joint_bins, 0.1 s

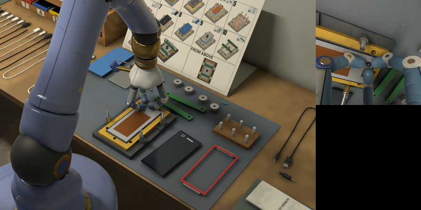R joints -7 30 7 112 -5 39 26, 479 94 27, 0 0 -100, 99 -16 0, 13, tips 0 -14 132, 13 7 132, -13 7 133. Torso joints 474. Base. Camera -268 -530 865, 60 47 -65, 63 -78 2

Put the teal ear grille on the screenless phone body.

128 127 128 128 128 129 128 24 128 128 128 128 128 128 128 128 128 128 128 128 128
